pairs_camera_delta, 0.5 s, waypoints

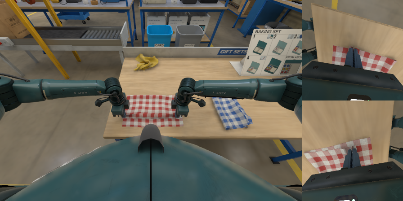R 141 78 608, -1 62 78, -3 78 -62, 2. L -149 78 609, 1 63 78, 0 -78 63, 2. Base. Head 0 52. Camera 544, 0 -62 -78

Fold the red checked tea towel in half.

R: position x=+0 y=+3 z=+4 grip=-2 | L: position x=+0 y=+2 z=+3 grip=-2 | base forward=+0 left=+0 turn_left=+0.0 | head pan=-0.2 tilt=+0.0
